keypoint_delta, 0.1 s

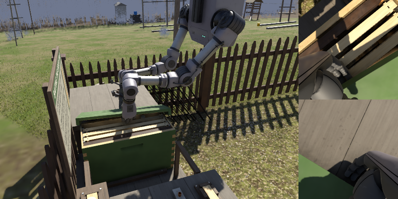R -193 737 1278, 4 55 -84, -10 84 54, 58, tips 14 10 124, 24 83 125, 5 84 125, -14 84 122, -36 83 109. L -153 662 1075, -27 61 75, -12 -79 60, 32, tips 15 -23 124, 23 -71 125, 5 -70 125, -13 -71 121, -33 -71 109. Base. Camera 783, 0 47 88, 100 1 0

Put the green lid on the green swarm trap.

R504503491500494497499502501t500500500i500500501m500503500r500500500l500500500 L499500500504511493500491508t500492500i499508500m500505500r500504500l501504500 B500500500
